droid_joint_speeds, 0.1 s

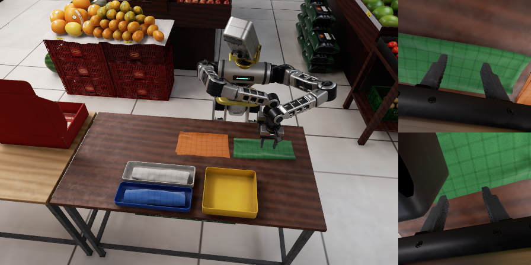R joints 108 -12 -102 88 -75 76 -82, 333 138 103, 7 0 -100, -3 -100 0, 55. L joints 109 38 -110 106 -80 78 64, 434 146 102, 3 1 -100, -1 -100 -1, 55. Torso joints 337. Base. Camera 1384 -122 1159, -69 -7 -72, -10 99 0

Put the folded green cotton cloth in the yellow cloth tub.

[0.00, 0.01, 0.00, 0.01, 0.00, 0.00, 0.00, 0.50, -0.01, -0.02, 0.00, 0.01, -0.01, -0.01, 0.03, 0.50, 0.000, 0.000, 0.000, 0.00]
